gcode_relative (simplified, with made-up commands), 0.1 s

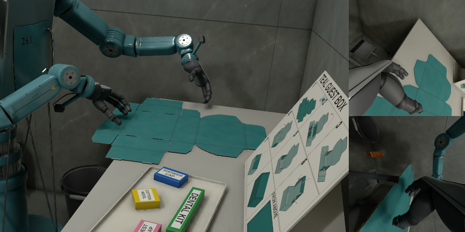R 417 12 29, 74 6 -67, -3 100 5, 72, tips 15 4 124, 21 90 125, 4 90 125. L 625 253 72, 5 -97 -25, -61 -23 76, 81, tips 15 1 125, 21 -94 126, 4 -95 126. Camera 746 -1101 456, -14 93 -34, 98 17 7

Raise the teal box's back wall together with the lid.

T1 G91 G1 X-1.9 Y1.6 Z-8.1 A0.2 B0.0 C0.4 S72.3
T2 G91 G1 X0.9 Y-0.8 Z1.9 A-2.8 B2.1 C-0.7 S86.0
T2 M100 (middle) 0.0 -1.1 0.1
